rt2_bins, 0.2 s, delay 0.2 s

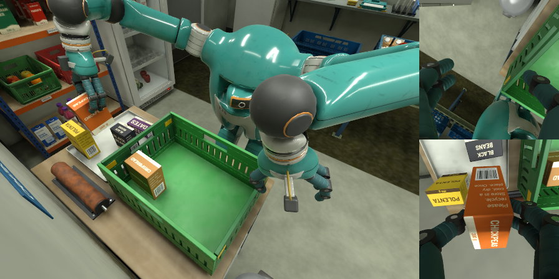R 538 -262 262, 20 -1 -98, 6 100 0, 42, tips 0 -30 145, 12 29 147, -12 29 147. L 463 300 261, -28 24 -93, 35 -87 -34, 90, tips 0 54 146, 12 -53 147, -12 -53 147. Base. Camera 732 281 619, -58 -38 -72, -58 81 3

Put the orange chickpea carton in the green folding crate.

0 109 157 129 128 128 130 201 128 128 128 128 128 128 128 128 128 128 128 128 128 128 128 74 128 128 128 128 128 128 128 128 128 128 128 128
